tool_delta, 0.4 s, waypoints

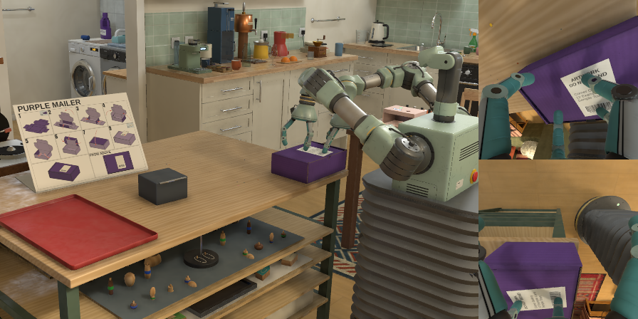R 405 629 2158, 0 100 0, 31 0 -95, 142, tips 0 -108 127, 93 53 131, -95 55 129. L 238 595 2091, -14 97 -17, 59 22 77, 84, tips 0 49 146, 44 -25 147, -43 -25 147. Base. Camera 1587, 1 30 95, 100 -3 0

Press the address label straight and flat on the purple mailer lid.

R498500504501503500500t500499499i503501497m500500500 L497489492502499500508t500512501i500500500m500500500 B500499500
